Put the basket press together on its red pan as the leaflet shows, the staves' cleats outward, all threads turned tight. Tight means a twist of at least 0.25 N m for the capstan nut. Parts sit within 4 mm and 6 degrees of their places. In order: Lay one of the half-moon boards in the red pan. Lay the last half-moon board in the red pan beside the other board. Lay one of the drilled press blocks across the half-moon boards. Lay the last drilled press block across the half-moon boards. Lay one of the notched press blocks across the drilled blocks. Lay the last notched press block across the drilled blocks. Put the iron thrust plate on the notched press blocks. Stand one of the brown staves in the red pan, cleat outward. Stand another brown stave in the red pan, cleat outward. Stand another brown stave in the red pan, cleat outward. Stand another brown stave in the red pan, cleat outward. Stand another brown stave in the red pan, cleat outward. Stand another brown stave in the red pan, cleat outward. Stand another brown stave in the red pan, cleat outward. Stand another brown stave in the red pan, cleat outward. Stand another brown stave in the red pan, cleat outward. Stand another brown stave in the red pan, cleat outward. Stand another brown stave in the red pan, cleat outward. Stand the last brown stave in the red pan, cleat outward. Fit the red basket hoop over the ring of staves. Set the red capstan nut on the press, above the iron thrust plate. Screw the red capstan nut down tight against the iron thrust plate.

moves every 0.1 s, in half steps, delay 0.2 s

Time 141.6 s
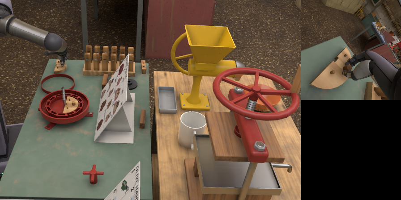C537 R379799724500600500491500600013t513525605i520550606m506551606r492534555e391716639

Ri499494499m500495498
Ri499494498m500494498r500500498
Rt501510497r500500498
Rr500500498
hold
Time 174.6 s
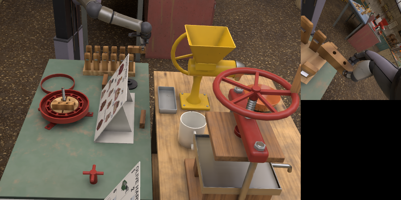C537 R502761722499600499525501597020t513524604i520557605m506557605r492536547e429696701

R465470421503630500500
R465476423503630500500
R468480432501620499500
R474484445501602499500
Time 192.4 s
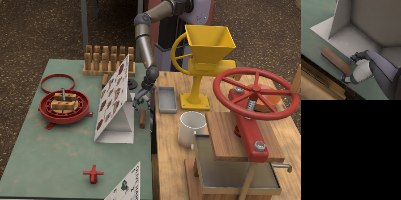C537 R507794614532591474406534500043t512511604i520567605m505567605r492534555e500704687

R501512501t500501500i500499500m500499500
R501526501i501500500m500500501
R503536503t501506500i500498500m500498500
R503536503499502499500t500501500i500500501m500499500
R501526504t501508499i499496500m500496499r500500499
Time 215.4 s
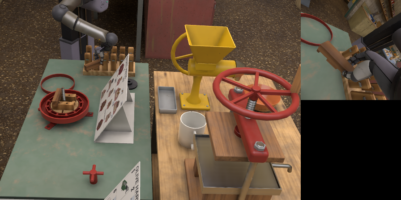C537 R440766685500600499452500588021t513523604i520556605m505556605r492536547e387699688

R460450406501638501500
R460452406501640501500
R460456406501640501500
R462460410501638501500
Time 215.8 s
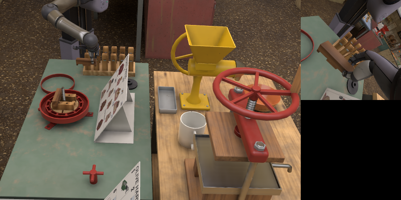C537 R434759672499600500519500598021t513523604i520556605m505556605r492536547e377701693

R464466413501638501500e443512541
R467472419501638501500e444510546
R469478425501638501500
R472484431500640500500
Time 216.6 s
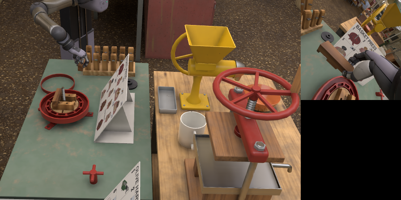C537 R421750643500600503595501470021t513523604i520556605m505556605r492536547e356704709

R486512458499632499500e502478496
R490518463497632500500e516492482
R490522466497634500500e533494465
R492526467496636501500
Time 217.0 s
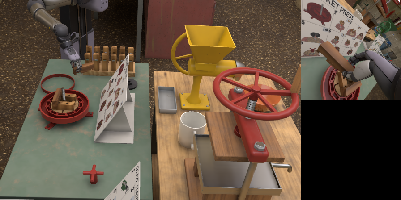C537 R417751635503600503548502412021t513523604i520556605m505556605r492536547e355700709

R491530470496638501500
R493534471496640501500
R493536471496640501500
R493536474497640503500
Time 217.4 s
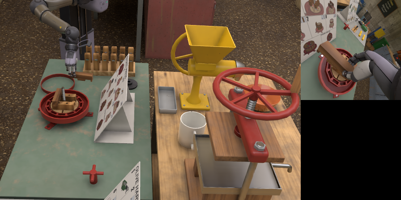C537 R415756630505600500473502404021t513523604i520556605m505556605r492536547e364700701

R493538474498638504500
R493542477498636504500
R495546480498620504500
R496550487497586503500
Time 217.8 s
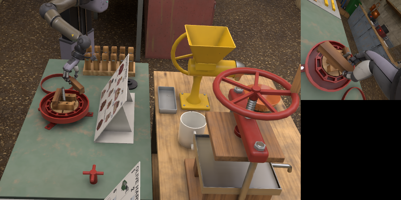C537 R414763625504600496413502451021t513523604i520556605m505556605r492536547e384700689

R499546493499550501500
R499530499
hold
hold
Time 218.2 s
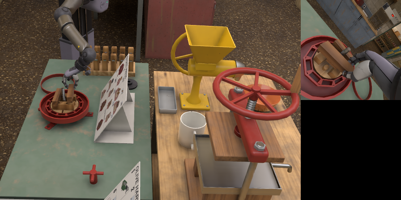C537 R413771622500600495400500497021t513523604i520556605m505556605r492536547e399702686

hold
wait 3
R500504503497500503500
R503512503496500504500
R503518503
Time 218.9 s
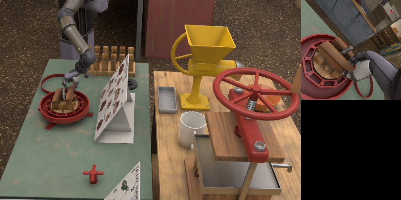C537 R413772622500600495400500498021t513523604i520556605m505556605r492536547e399702686

R503518503
hold
R500504503
hold
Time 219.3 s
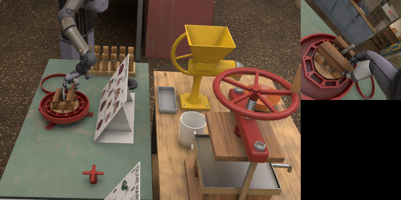C537 R413775622499600493400499498021t513523604i520556605m505556605r492536547e401703685

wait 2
R500502503497500500500
R500506503t500514496i499493498m500493498
R500506503t500505499i500497499m500498499
Rt500499500i500501500m500501500
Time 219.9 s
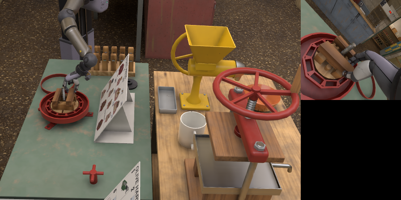C537 R413776622499600493400499498021t513523604i520556605m505556605r492536547e400704685

Rt500498500i500502500m500502500
Rt500497500i500503500m500503500
Rt500496500i500504500m500504500
Rt500494500i500505500m500505500r500499504
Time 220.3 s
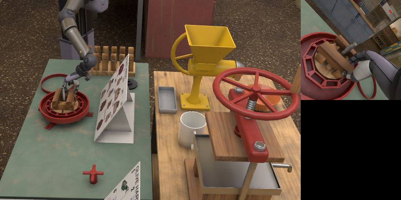C537 R413777622499600492400499498025t512521604i520558605m505558605r492536547e401704685

hold
Rr500499504
Rr500499505
hold
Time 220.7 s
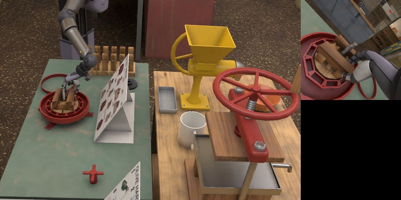C537 R413777622499600492400499498035t512515604i520563605m505563605r492535550e401704685

Rr500500504
hold
Rr500500501
hold
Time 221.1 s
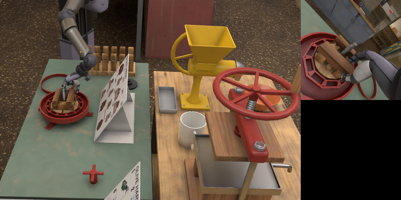C537 R413777622499600492400499498036t512515604i520564605m505564605r492534555e401704685

hold
R501468504500498500500
R507440510500494500500
R526418531503478500500
R547418557506462500500
R570430585508444500500
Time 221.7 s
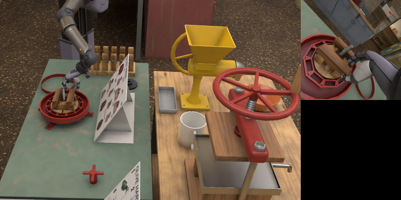C537 R414770623499600492400499494036t512515604i520564605m505564605r492534555e396701686

R587444604510434502500t500498500i500503500m501503500
R601458614508438500500
R609470617507448502500t500496500i500504500m500504500
R614482616506466500500t501496500i500504500m500504500
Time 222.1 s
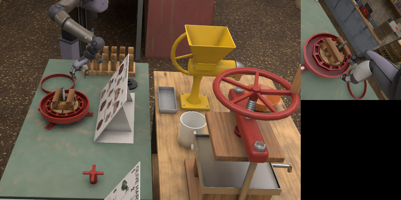C537 R427760638500600497407499462039t512513604i520566605m505566605r492534555e387699688

R618492614504478502500t501496500
R619500613504488502500t500494500i500505500m500505500
R622506610t500496500i500503500m500503500
R624512609503496500500t500494500i500506500m500506500e611508488
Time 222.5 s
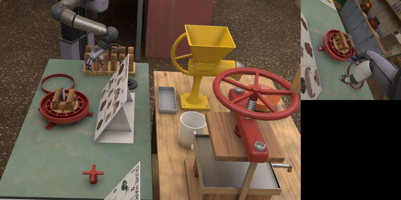C537 R446757656500600499415499448048t513509604i520570605m505570605r492534555e395697686

R624516606t500497500i500503500m500503500e622506500
R624526603t500496500i500504500m500504500
R621536600
R609562590
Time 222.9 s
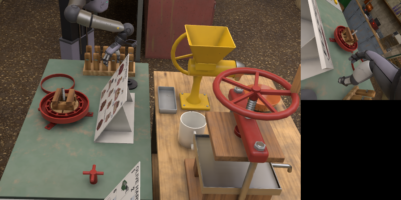C537 R467760673500600500416500446058t512504604i520575605m505575605r492534555e415697685

R592590573
R561622549e611514542
R535640530e585528539
R514638512e561540534
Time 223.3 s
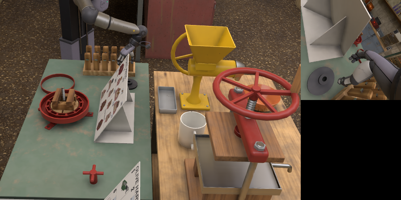C537 R483774686499600501416500446061t512502604i520576605m505576605r492534555e435701690

R504622504499500499500e540558529
R499582501
R499542501
hold
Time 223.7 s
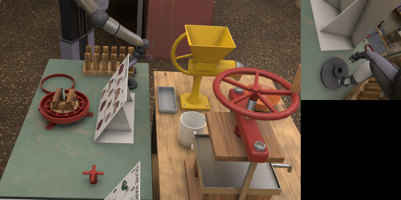C537 R485794687499600500416500446061t512502604i520576605m505576605r492534555e444708695

hold
hold
hold
R500498503
hold
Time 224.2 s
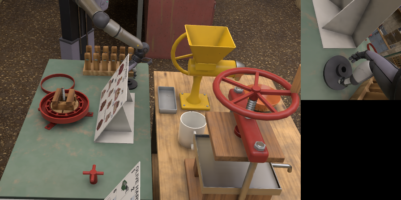C537 R485796687500600500416500446061t512502604i520576605m505576605r492534555e445709696

R498498504
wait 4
R500510503t500504500i500498500m500498500
R500522503t501512500i500494500m500494500r500500498
R500532503t500505500i500495500m500495500r499500500
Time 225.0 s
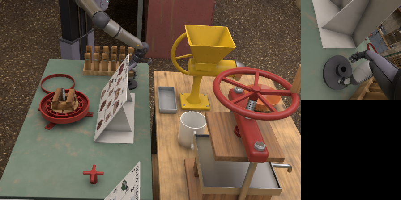C537 R485796687500600500416500446061t512502604i520576605m505576605r492534555e445709696

R501532501t500506500
R500522503t500498500i500499500m500499500r500500501
Rm500499500
Rt500498500
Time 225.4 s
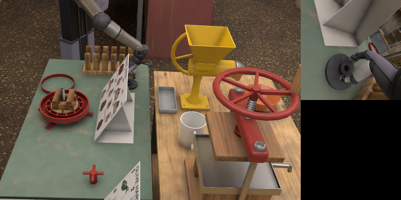C537 R485801687500600500416500446048t513510604i520571605m505571605r491534555e446712697

Rt500504500i500496500m500496500
R501500501i500495500m500495500
Ri500495500m500495500
Rt500504500i500495500m500495500
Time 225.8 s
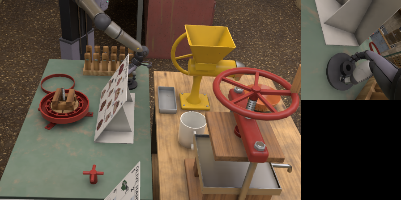C537 R485802687500600500416500446047t513510605i520569605m505569605r492534555e446712697

Rt500504500i500495500m500495500
Rt500504500i500495500m500495500
Rt500504500i500495500m500495500
Rt500505500i500495500m500495500
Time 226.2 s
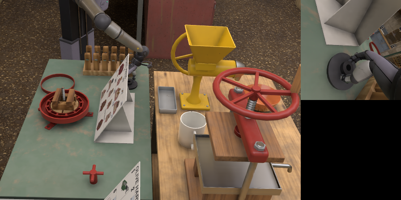C537 R485802687500600500416500446038t513513605i520564605m505563605r492534555e446712697

Rt500502500i501500500m500501500
Rt501511499i500495499m500496499r500500499
Rt502521495i499490498m500491497r500500497
Rt502529491i498485496m499486495
hold
Rt502528491i498484496m499484494r500500498
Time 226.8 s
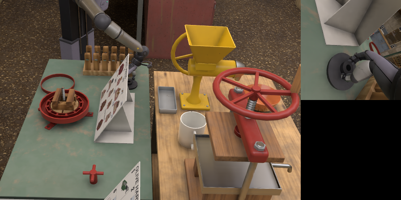C537 R485802687500600500416500446032t513516605i520561605m505561605r492534554e446712697

Rr500500498
Rr500500498
hold
Rr500500498
hold
R500480503
R500442503r500501498e481470482
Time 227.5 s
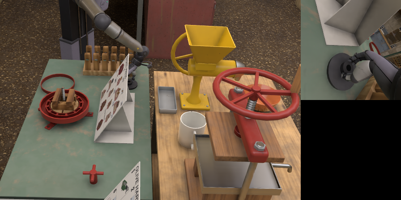C537 R485802687500600500416500446030t513517605i520560605m504560605r492534549e446712697

R490400501500498500500
R472364502499496499500
R442352502500492500500
R414358500500488500500m501485495r500501499e388424451
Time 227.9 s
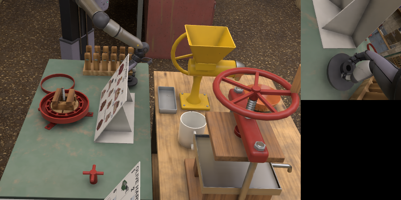C537 R484790687500600500416500445030t513517605i520560605m504560605r492535547e442705693

R388374494501486501500
R375390487500484500500
R368404471499484501500
R369416452499484501500
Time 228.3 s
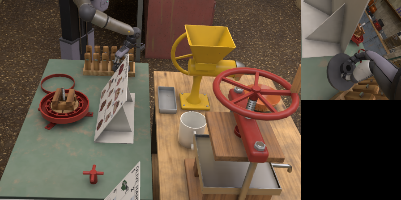C537 R468769686501600500421501439030t513517605i520560605m505560606r492536547e421693686

R373430429500486503500
R381444408501488501500
R390454392501490501500
R401464379501490501500
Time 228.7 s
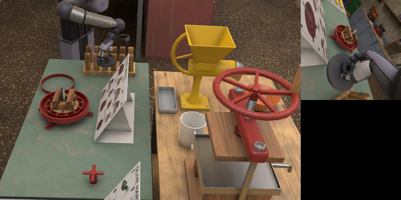C537 R447757675501600500426500433030t513517605i520560605m505560606r492536547e392694687

R407468371499492501500
R410472366499494501500
R410472363499496501500
R409472361499496501500
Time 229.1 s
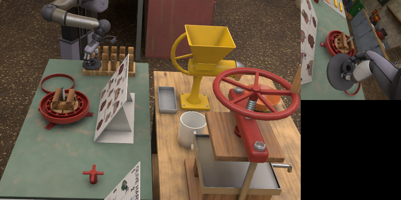C537 R431753655501600501429501429030t513517605i520560605m505560606r492536547e375703693

R411472362
R413474360
R420478362496498501500
R424488369
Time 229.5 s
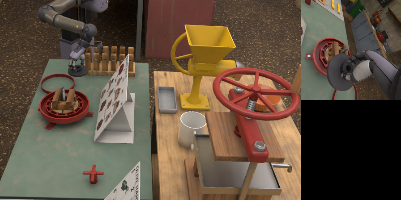C537 R416750632500600502430501428030t513517605i520559605m505560606r492536547e372705696

R440506395
R461530433
R480538467
R494526487
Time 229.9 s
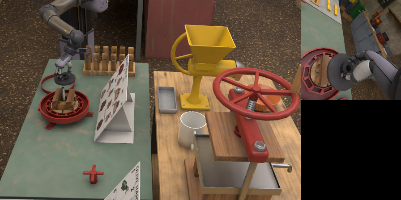C537 R405751614500600501431501428030t513517605i520559605m505560606r492536547e376702693

hold
hold
hold
hold
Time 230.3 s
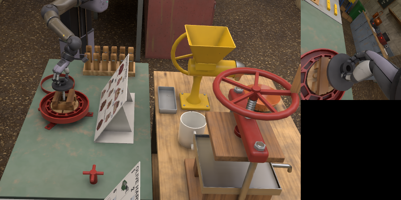C537 R404756612500600500431500428030t513517605i520559605m505560606r492536547e377701692

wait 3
R501492504
R503490503
hold
hold
R501492504
hold
hold
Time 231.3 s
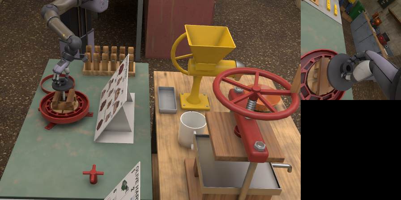C537 R405755612500600500431500428030t513517605i520559605m505560606r492536547e378701692

hold
R501500501m500484493
R501508501501500501500
R501514501
R501516501
R501516504
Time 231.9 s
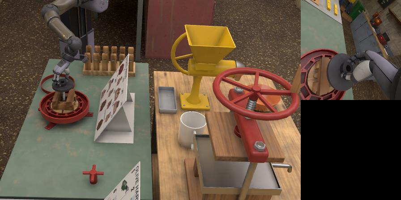C537 R405757612499600501431500428030t513517605i521559605m506560606r492536547e378701692

R501514504
hold
R500500503
hold
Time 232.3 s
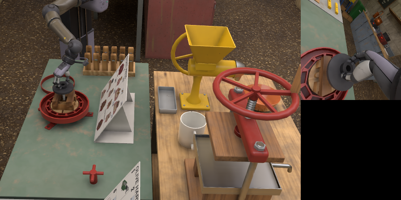C537 R405761612499600501431500428030t513517605i521559605m506560606r492536547e379700691

hold
hold
R500512503
R500530503
R498544504501500499500
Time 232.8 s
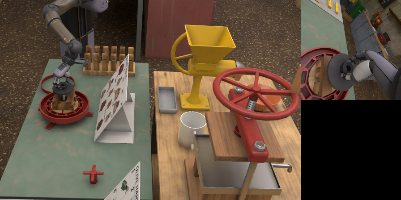C537 R405761612499600501431500428030t513517605i521559605m506560606r492536547e380700691

R500546503
R498532504
R501516504t501522494i498490497m499488495
Rt500508499i499497500m500496499
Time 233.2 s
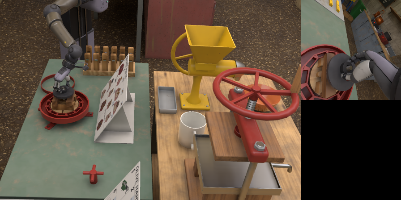C537 R405768612500600501431501428030t513517605i521559605m506560606r492536547e382700690

Rt500499500i500501500m500501500
Rt500498500i500502500m500502500
Rt500497500i500503500m500503500
R500500503t500496500i500504500m500504500
